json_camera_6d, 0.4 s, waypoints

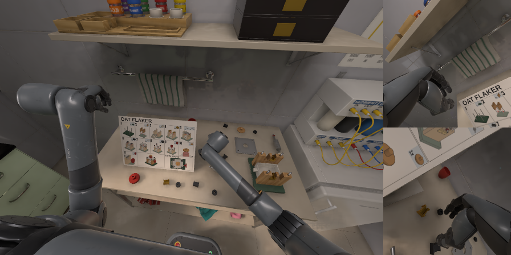R 137 113 774, 28 64 71, -14 -71 69, 51, tips 17 13 124, 27 81 125, 6 81 125, -13 40 67. L -345 -86 536, -5 40 92, 9 92 -39, 14, tips 16 -31 123, 25 -62 124, 6 -62 124, -13 -40 66. Base. Camera 739, 0 -68 -73
{"right": {"position": [0.137, 0.113, 0.774], "rotation": [-0.948, 0.299, 0.109, -0.143, -0.705, 0.694], "gripper": 0.051, "thumb": [0.017, 0.013, 0.124], "index": [0.027, 0.081, 0.125], "middle": [0.006, 0.081, 0.125], "ring": [-0.013, 0.040, 0.067]}, "left": {"position": [-0.345, -0.086, 0.536], "rotation": [0.995, -0.065, 0.081, 0.092, 0.915, -0.393], "gripper": 0.014, "thumb": [0.016, -0.031, 0.123], "index": [0.025, -0.062, 0.124], "middle": [0.006, -0.062, 0.124], "ring": [-0.013, -0.040, 0.066]}, "base": [0.000, 0.000, 0.000]}

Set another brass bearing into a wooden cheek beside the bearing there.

{"right": {"position": [0.104, 0.107, 0.800], "rotation": [-0.947, 0.306, 0.097, -0.159, -0.709, 0.688], "gripper": 0.052, "thumb": [0.017, 0.013, 0.124], "index": [0.026, 0.081, 0.125], "middle": [0.006, 0.081, 0.125], "ring": [-0.013, 0.040, 0.067]}, "left": {"position": [-0.345, -0.085, 0.536], "rotation": [0.995, -0.065, 0.080, 0.092, 0.915, -0.393], "gripper": 0.014, "thumb": [0.016, -0.031, 0.123], "index": [0.025, -0.062, 0.124], "middle": [0.006, -0.062, 0.124], "ring": [-0.013, -0.040, 0.066]}, "base": [0.000, 0.000, 0.000]}
